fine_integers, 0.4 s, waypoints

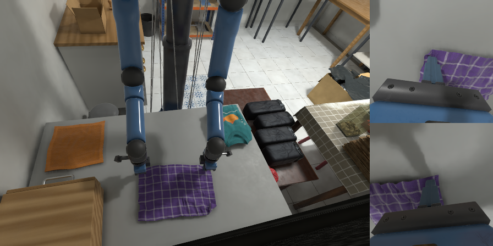R 595 -100 22, 2 0 -100, -96 -26 -2, 0. L 549 217 22, 2 0 -100, 99 10 2, 0. Base. Camera 921 42 900, -59 5 -81, -6 99 10
59519,-9998,2156,-24880,19004,-200,0,54880,21667,2235,20984,23220,186,0,0,0,0

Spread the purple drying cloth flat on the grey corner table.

59922,-9907,2156,-24966,19073,-102,3000,55115,21707,2181,21052,23301,-42,3000,3,4,2
